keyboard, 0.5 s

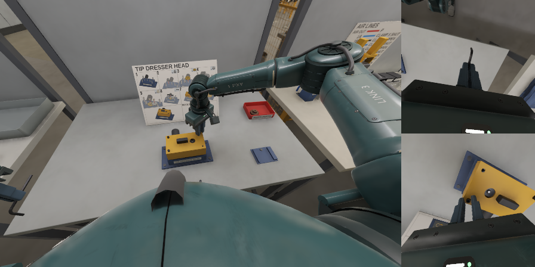R -3 435 378, -1 100 0, -67 0 -74, 15. L -459 350 94, 0 100 0, -98 0 -18, 4. Base. Head -10 50. Camera 1398, 0 77 64, 100 0 0

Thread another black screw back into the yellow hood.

R> q1 x15 L> x3
